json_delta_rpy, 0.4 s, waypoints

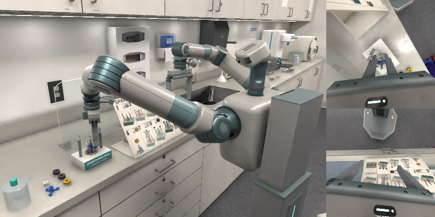R 435 79 235, 0 0 -100, 0 100 0, 128. L 516 522 94, 0 0 -100, -95 33 0, 29. Base. Camera -454 902 615, 73 -59 -34, -63 -78 0

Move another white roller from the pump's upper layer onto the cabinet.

{"right": {"position": {"x": -0.2, "y": -0.1, "z": 0.1}, "rotation": {"roll": 0.1, "pitch": -0.1, "yaw": 0.0}}, "left": {"position": {"x": 0.3, "y": -0.1, "z": -5.2}, "rotation": {"roll": -0.1, "pitch": 0.1, "yaw": 0.0}, "grip": 0.07}}
